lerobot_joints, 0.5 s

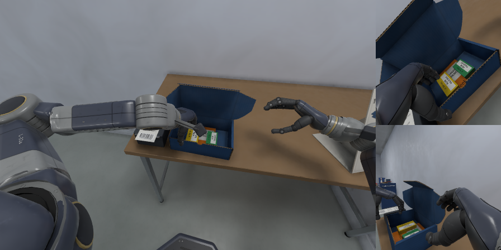R joints 61 58 -60 82 127 -66 -28, 522 -171 976, -5 85 -53, 70 40 58, 65, tips 15 7 124, 21 87 125, 4 87 126, -13 87 121, -28 89 109. L joints 47 92 -81 123 58 -76 65, 452 102 910, 10 -3 -99, -97 23 -11, 74, tips 15 -2 125, 21 -91 126, 4 -92 126, -12 -92 122, -27 -93 108. Torso joints 445. Base. Head 13 45. Camera 112 18 1308, 68 16 -71, 23 -97 0
{"right_j1.pos": 61.1, "right_j2.pos": 57.7, "right_j3.pos": -59.9, "right_j4.pos": 81.8, "right_j5.pos": 127.2, "right_j6.pos": -66.0, "right_j7.pos": -27.9, "right_grip.pos": 68, "right_thumb_x.pos": 15.0, "right_thumb_y.pos": 6.9, "right_thumb_z.pos": 124.2, "right_index_x.pos": 20.7, "right_index_y.pos": 87.0, "right_index_z.pos": 125.3, "right_middle_x.pos": 3.8, "right_middle_y.pos": 86.7, "right_middle_z.pos": 125.6, "right_ring_x.pos": -12.6, "right_ring_y.pos": 87.2, "right_ring_z.pos": 121.5, "right_little_x.pos": -27.6, "right_little_y.pos": 88.9, "right_little_z.pos": 109.1, "left_j1.pos": 47.1, "left_j2.pos": 92.2, "left_j3.pos": -81.2, "left_j4.pos": 122.6, "left_j5.pos": 58.0, "left_j6.pos": -76.4, "left_j7.pos": 65.2, "left_grip.pos": 77, "left_thumb_x.pos": 14.7, "left_thumb_y.pos": -2.2, "left_thumb_z.pos": 124.9, "left_index_x.pos": 20.6, "left_index_y.pos": -91.1, "left_index_z.pos": 125.8, "left_middle_x.pos": 4.0, "left_middle_y.pos": -91.6, "left_middle_z.pos": 125.5, "left_ring_x.pos": -12.5, "left_ring_y.pos": -92.1, "left_ring_z.pos": 122.0, "left_little_x.pos": -27.4, "left_little_y.pos": -93.2, "left_little_z.pos": 107.8, "t1.pos": 445.2, "forward.pos": 0.0, "left.pos": 0.0, "turn_left.pos": 0.0, "pan.pos": 13.4, "tilt.pos": 45.4}

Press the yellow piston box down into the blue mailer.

{"right_j1.pos": 45.7, "right_j2.pos": 64.6, "right_j3.pos": -55.3, "right_j4.pos": 61.0, "right_j5.pos": 130.8, "right_j6.pos": -67.5, "right_j7.pos": -35.6, "right_grip.pos": 67, "right_thumb_x.pos": 15.5, "right_thumb_y.pos": 7.4, "right_thumb_z.pos": 123.8, "right_index_x.pos": 20.7, "right_index_y.pos": 86.9, "right_index_z.pos": 125.3, "right_middle_x.pos": 3.9, "right_middle_y.pos": 86.4, "right_middle_z.pos": 125.6, "right_ring_x.pos": -12.6, "right_ring_y.pos": 86.9, "right_ring_z.pos": 121.5, "right_little_x.pos": -27.9, "right_little_y.pos": 88.6, "right_little_z.pos": 108.8, "left_j1.pos": 46.2, "left_j2.pos": 85.5, "left_j3.pos": -91.8, "left_j4.pos": 121.6, "left_j5.pos": 45.8, "left_j6.pos": -71.8, "left_j7.pos": 68.2, "left_grip.pos": 77, "left_thumb_x.pos": 14.8, "left_thumb_y.pos": -2.1, "left_thumb_z.pos": 124.8, "left_index_x.pos": 20.6, "left_index_y.pos": -91.3, "left_index_z.pos": 125.8, "left_middle_x.pos": 4.0, "left_middle_y.pos": -91.8, "left_middle_z.pos": 125.5, "left_ring_x.pos": -12.5, "left_ring_y.pos": -92.2, "left_ring_z.pos": 122.0, "left_little_x.pos": -27.3, "left_little_y.pos": -93.5, "left_little_z.pos": 107.9, "t1.pos": 444.6, "forward.pos": 0.0, "left.pos": 0.0, "turn_left.pos": 0.0, "pan.pos": 13.3, "tilt.pos": 45.4}
